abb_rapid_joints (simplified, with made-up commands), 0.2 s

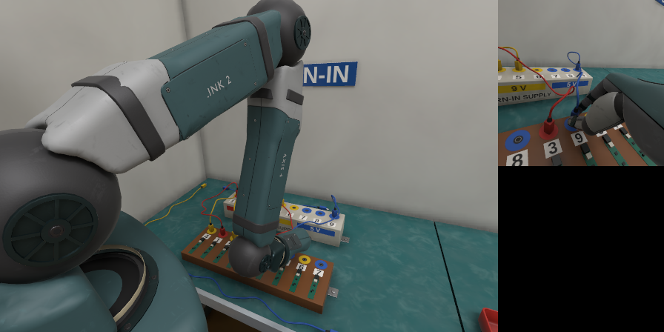R joints -3 63 137 -77 39, 477 57 53, 40 40 -82, 87 -45 20, 0, tips 17 36 124, 16 58 126, 6 45 62. Torso joints 734. Base. Camera 62 -236 508, 64 66 -39, 70 -71 -6
MoveAbsJ [-3.3,62.6,137.4,-77.4,39.0], v10, fine, tool0;
g_MoveTo 0.4;
Set_thumb [17.2,35.8,124.4];
Set_index [16.1,57.5,125.9];
Set_middle [6.4,44.8,62.1];
Set_torso [734.1];
Set_base [0.0,0.0,0.0];

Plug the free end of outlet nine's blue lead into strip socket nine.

MoveAbsJ [-3.4,63.2,137.1,-77.4,39.0], v20, fine, tool0;
g_MoveTo 0.0;
Set_thumb [16.7,49.7,119.9];
Set_index [18.6,43.0,121.4];
Set_middle [6.4,44.8,63.1];
